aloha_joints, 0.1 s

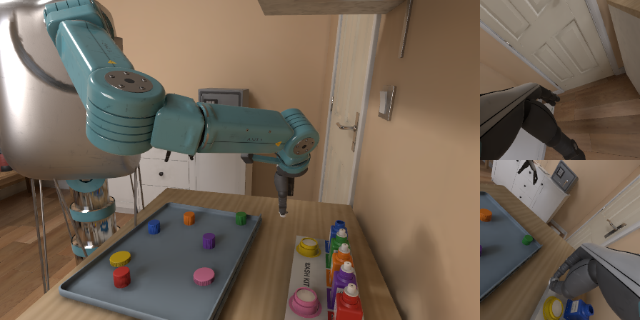R joints 22 64 -25 86 96 -60 -57, 438 -398 130, -1 1 -100, 58 81 0, 0, tips 15 36 124, 16 57 126, 7 45 64. L joints -25 51 -4 117 21 -44 35, 336 368 44, 0 0 -100, -100 0 0, 96, tips 15 12 123, 21 -106 124, 4 -106 125. Torso joints 383. Base. Camera 111 -915 419, 37 89 -28, 93 -38 2
[-0.428, 0.898, -0.076, 2.044, 0.365, -0.775, 0.607, 1.00, 0.015, 0.012, 0.123, 0.021, -0.106, 0.124, 0.004, -0.106, 0.125, 0.377, 1.109, -0.444, 1.509, 1.675, -1.039, -0.990, 0.00, 0.015, 0.036, 0.124, 0.016, 0.057, 0.126, 0.007, 0.045, 0.064, 0.383, 0.000, 0.000, 0.000]

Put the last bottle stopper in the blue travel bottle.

[-0.429, 0.898, -0.076, 2.044, 0.366, -0.774, 0.607, 1.00, 0.015, 0.012, 0.123, 0.021, -0.106, 0.124, 0.004, -0.106, 0.125, 0.552, 1.019, -0.478, 1.334, 1.548, -1.048, -0.842, 0.00, 0.017, 0.047, 0.121, 0.017, 0.047, 0.122, 0.007, 0.045, 0.063, 0.383, 0.000, 0.000, 0.000]
